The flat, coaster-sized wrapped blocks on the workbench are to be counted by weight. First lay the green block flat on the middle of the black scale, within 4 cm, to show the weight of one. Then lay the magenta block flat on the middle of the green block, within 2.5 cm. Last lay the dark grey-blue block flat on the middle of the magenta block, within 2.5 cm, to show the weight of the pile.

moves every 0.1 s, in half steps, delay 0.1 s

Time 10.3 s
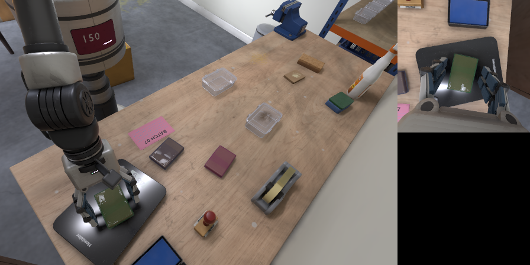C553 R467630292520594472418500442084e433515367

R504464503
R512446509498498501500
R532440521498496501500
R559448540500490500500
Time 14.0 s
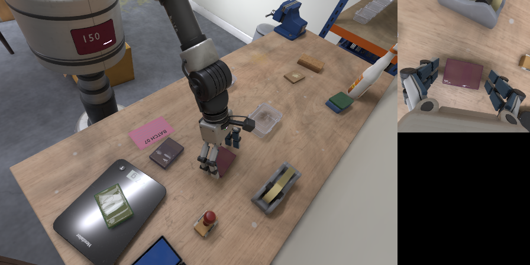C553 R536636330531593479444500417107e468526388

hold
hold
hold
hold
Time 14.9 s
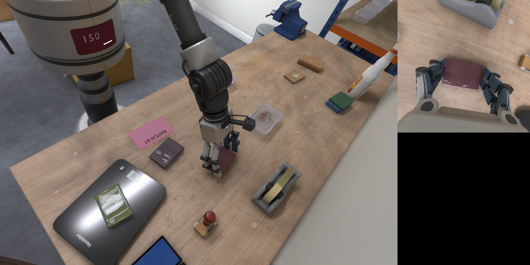C553 R536633330531593479444500417092e468523388

R476414486
R450418473502506499500
R429436459503510501500
R412458449501512502500
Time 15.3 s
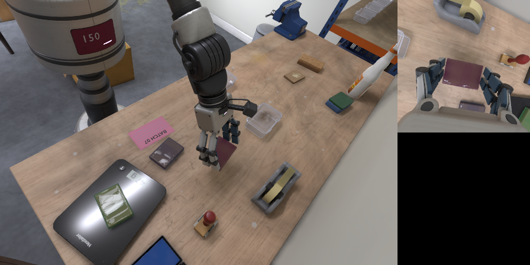C553 R527618326531592478441501419092e461509387

R405472445501514502500
R401486446501516502500
R402492443501516502500
R400498444501514502500
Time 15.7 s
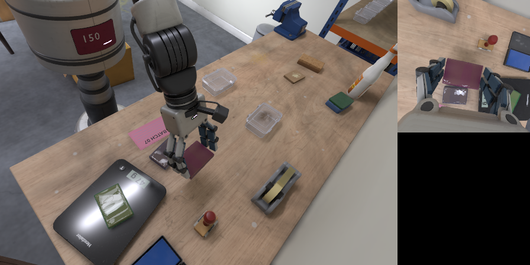C553 R508614315528593476433501425092e452503382

R400500444499514503500
R400502444498516501500
R402504443498518501500
R402508443500518500500
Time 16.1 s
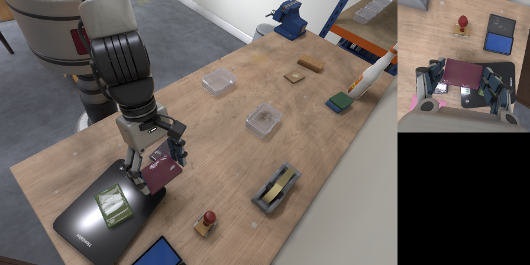C553 R488614304525593473426500433092e442501376

R402516445500516500500
R410528450500514500500
R425540457498512501500
R453544474498508501500
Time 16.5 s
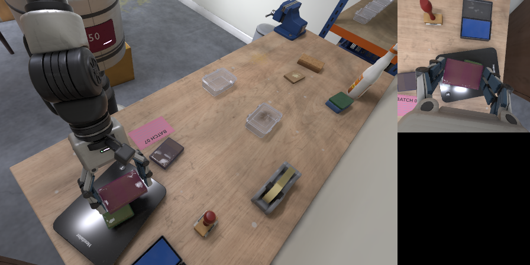C553 R471619294523593470420501440092e433506370

R478540489
R495524498
hold
hold
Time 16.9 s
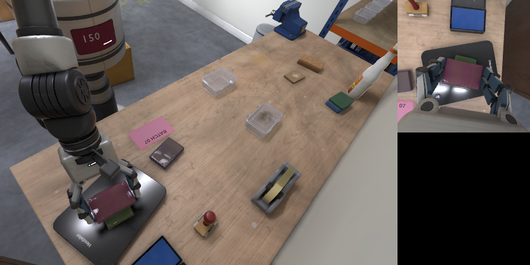C553 R468624292522593470419500442092e432510368

hold
R500500500
hold
R500504500
R500510500
R499514498500502500500
R499512498
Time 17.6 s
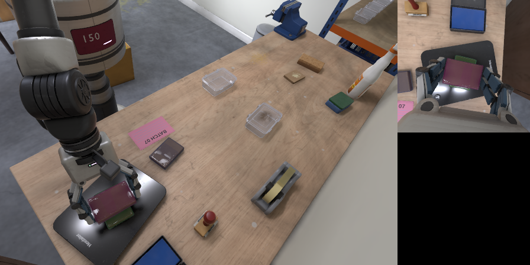C553 R468626292522593470419500442092e433511368

R497508499
R498508501
R498508501
R500500500
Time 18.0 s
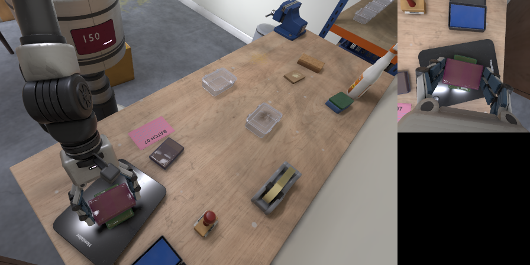C553 R467627292522593469418500442092e433512368

hold
hold
hold
hold
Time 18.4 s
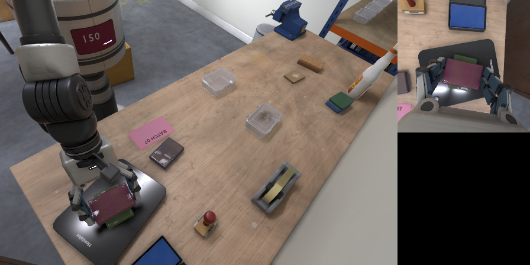C553 R467627292522593469418500442092e433512368

hold
R500500500500500500523
R501500502
hold
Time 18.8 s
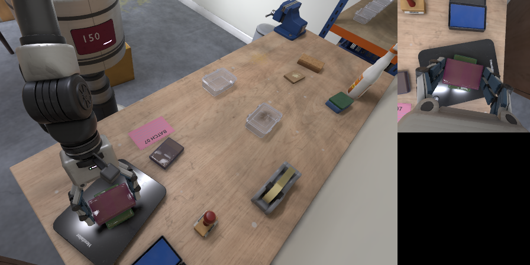C553 R467627292522593469418500442093e433512368

hold
hold
hold
hold
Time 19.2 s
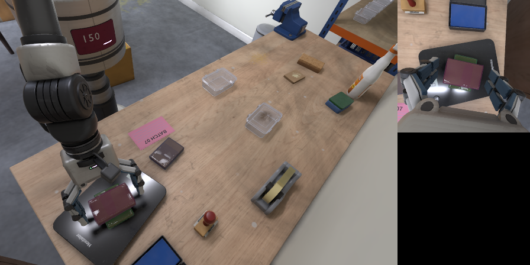C553 R468627292522593469418500442115e433512368

R500490500
R500474500
R504458507499498498500
R509448520499494498500
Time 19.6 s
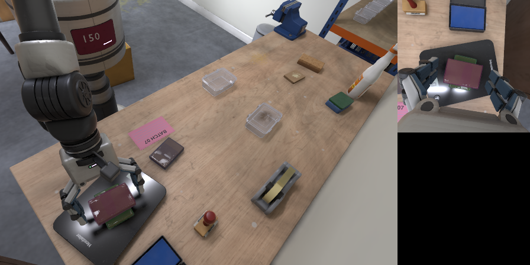C553 R468624292522593469418500442115e432508369

R523454549502490499500
R538466575504486503500
R547482595505482504500
R550490601505480504500
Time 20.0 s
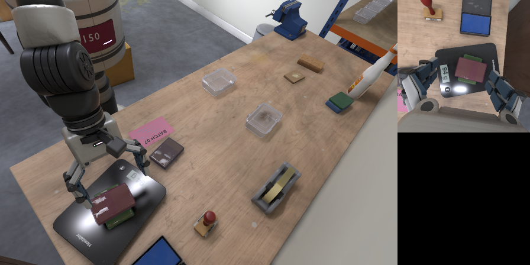C553 R473616303524593472423500436115e435497375

R550498601505480504500
R549502599505480504500
R548508594505480504500
R548516585504480503500
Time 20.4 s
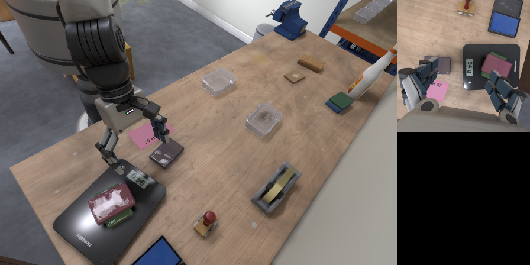C553 R483615323524594477432500427115e442491383

R540520567504482503500
R530522545503488501500
R517516522503494501500
hold
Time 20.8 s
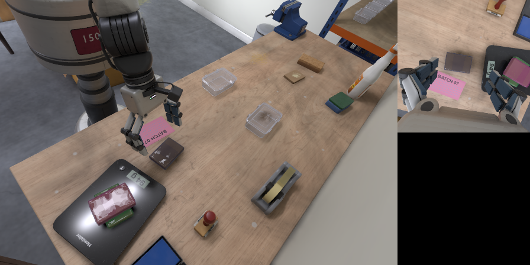C553 R490619335525595481440500420115e447491386

hold
hold
R507518501500498500500
R514536501500496500500
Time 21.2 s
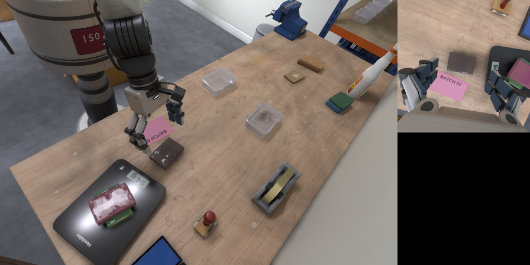C553 R490620335525595482441500420115e447492385

R518556499500496500500
R519558494498496501500
R515552494
R512538493
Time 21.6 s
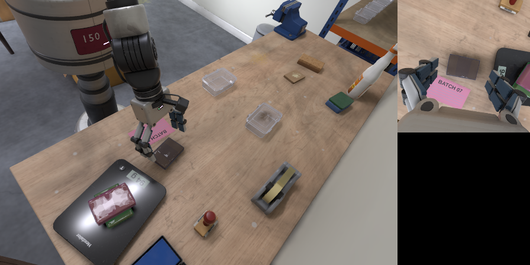C553 R494630335525595483443500418115e451502382

R508528493
R506524494
R503514498
R502506499
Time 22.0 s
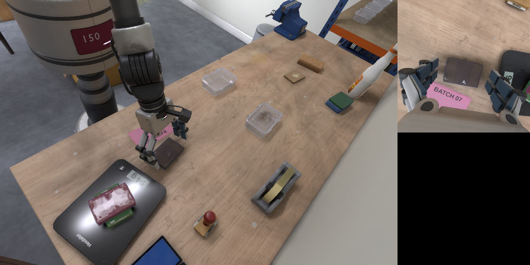C553 R495636334525595482443500418115e453506381

hold
R500500500502500499464
hold
hold
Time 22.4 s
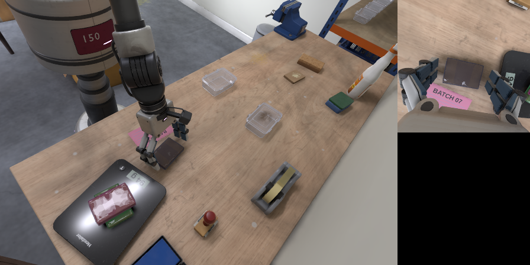C553 R495636334525595483443500418114e453506381

hold
hold
hold
hold
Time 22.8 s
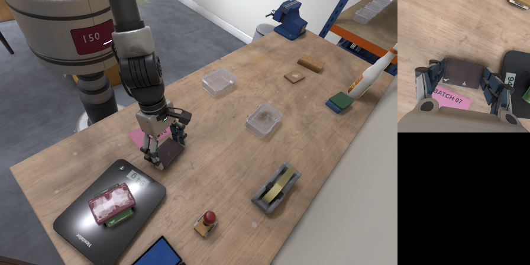C553 R495636334525595483443500418093e452506381

hold
hold
hold
R500482500
R499460498
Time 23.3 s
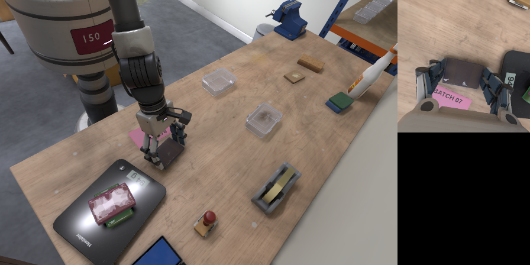C553 R495636334525595483443500418092e452506381

R497430495
R491414489500504500500
R479406471500510500500
R467414450502514499500
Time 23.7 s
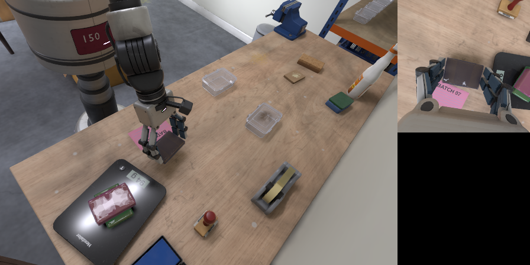C553 R494622332525595482442500419092e448494384

R454436430502518499500
R446458416500520500500
R440478410498522501500
R438492406498522501500
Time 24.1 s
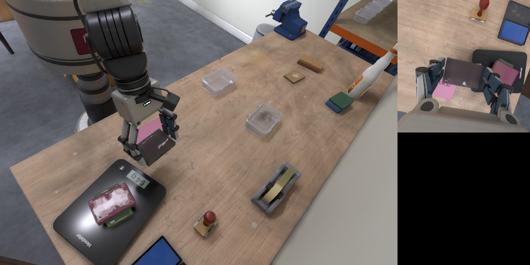C553 R485610318523595480432501427092e440492381

R436504405498522501500
R438514406498522501500
R443528415498520501500
R454542430498516501500
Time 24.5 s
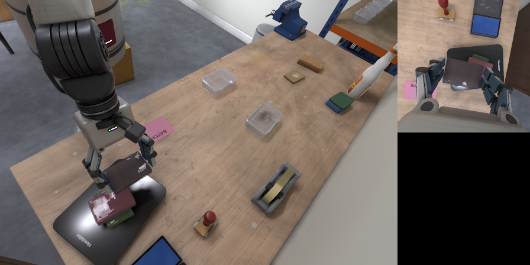C553 R473612300520595476422501438092e434501373

R471548457
R488542482498504501500
R498524497
hold
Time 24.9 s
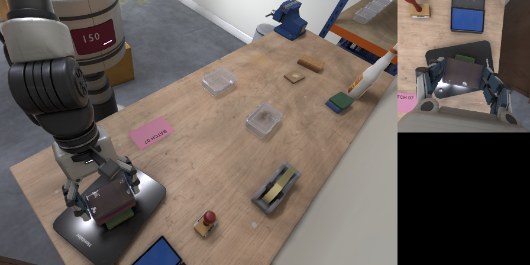C553 R467620292518595475418500442092e433509369

hold
R501500502
hold
hold
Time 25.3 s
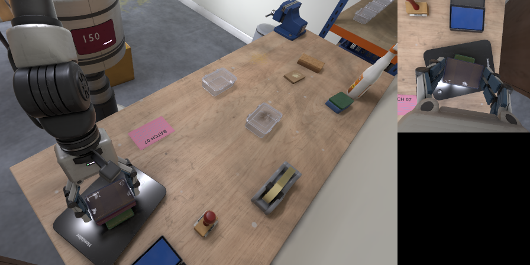C553 R467620292518595475418500442092e433509369

R500500500
R500504500
R500510500
R500514500500502500500
R498512501
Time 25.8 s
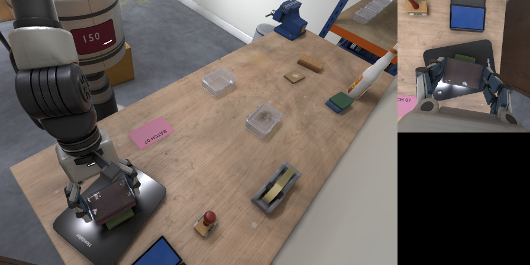C553 R467622292517595475418500443092e433510368

R498510501
R500508500
R499508498
R500500500
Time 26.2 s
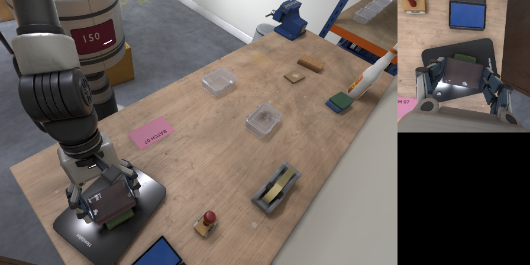C553 R467623292518595475418500443092e433511368

hold
R500500500
hold
hold
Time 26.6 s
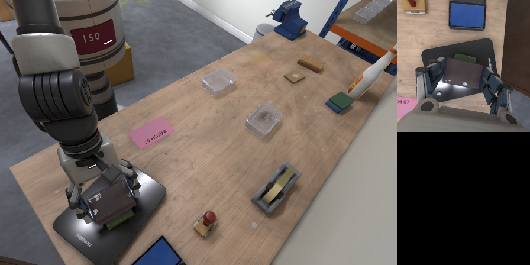C553 R467623292517595475418500443092e433511368

hold
R500500500500500500522
hold
hold
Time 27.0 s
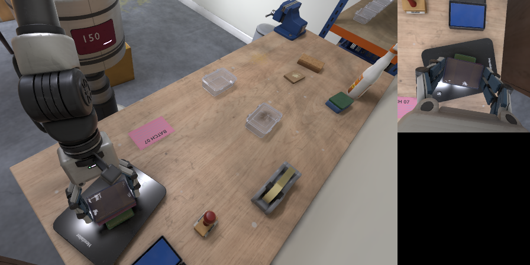C553 R467623292517595475418500443096e433511368

hold
hold
hold
hold
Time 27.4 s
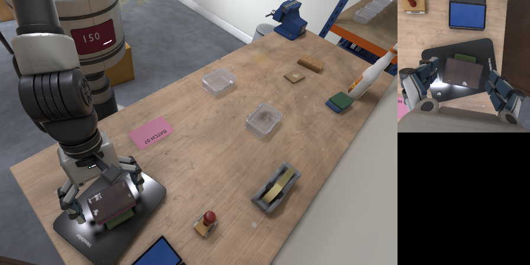C553 R467623292517595475418500443114e433511368

R500488500
R500470500
R497446502
R493428508500500500506
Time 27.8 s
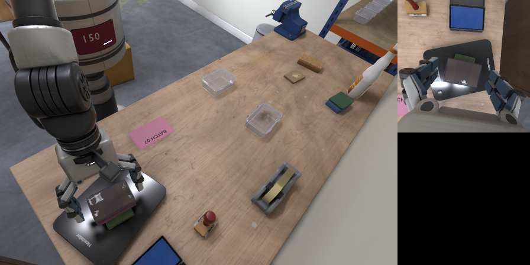C553 R467618292517595474418500443114e433507369

R490414515
R487406521
R486420519
R488442516
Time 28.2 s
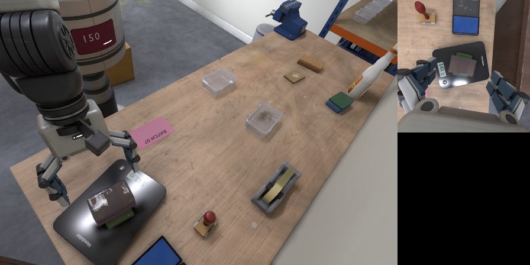C553 R465601296518595474418500443120e430493375

R493470508
hold
R500498500
hold
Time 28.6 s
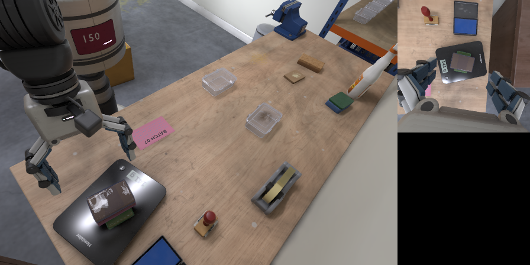C553 R464597297517595474418500443120e429490377

hold
hold
hold
hold
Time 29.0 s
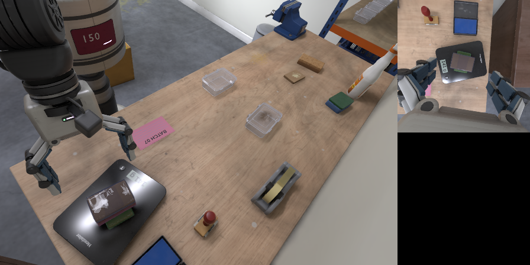C553 R464597297517595475418500443120e429490377

hold
hold
hold
hold
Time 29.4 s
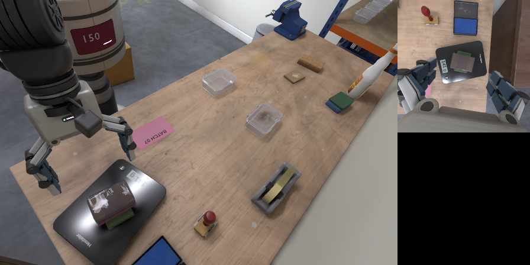C553 R464597297517595475418500443120e429490377

done
